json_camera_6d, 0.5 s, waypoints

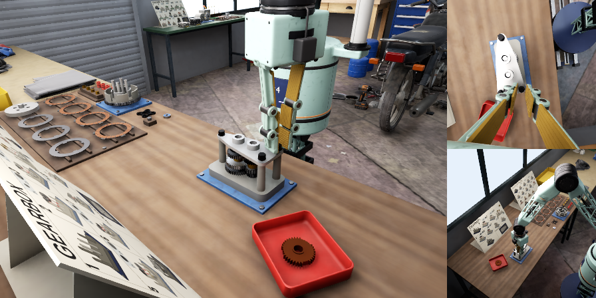R 114 -22 622, 3 86 50, 87 -27 41, 22. Base. Camera 1245, -3 -86 -50
{"arm": {"position": [0.114, -0.022, 0.622], "rotation": [-0.486, -0.424, 0.764, 0.873, -0.270, 0.406], "gripper": 0.022}, "base": [0.000, 0.000, 0.000]}

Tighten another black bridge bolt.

{"arm": {"position": [0.114, -0.022, 0.622], "rotation": [-0.840, -0.247, 0.484, 0.542, -0.439, 0.717], "gripper": 0.022}, "base": [0.000, 0.000, 0.000]}
